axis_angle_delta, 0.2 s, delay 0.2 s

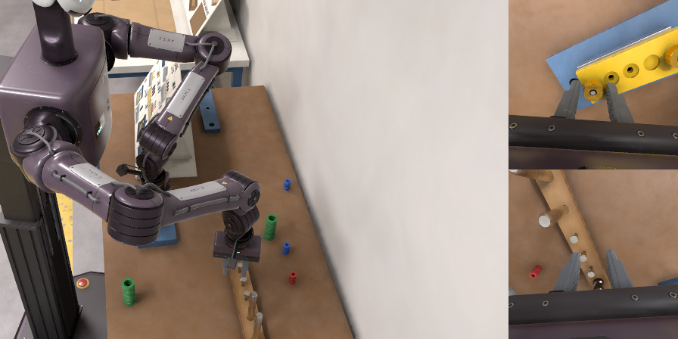R 500 -213 152, 0 0 -100, -100 0 0, 34. L 255 3 82, 0 0 -100, 22 98 0, 35. Base. Camera 515 -1118 1401, 0 71 -70, 99 8 8

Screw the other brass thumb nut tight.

right position: 0.0 0.0 0.0
left position: 0.1 0.0 0.0; rotation: 0.00 0.00 1.00 50.4
base: 0.0 0.0 0.0
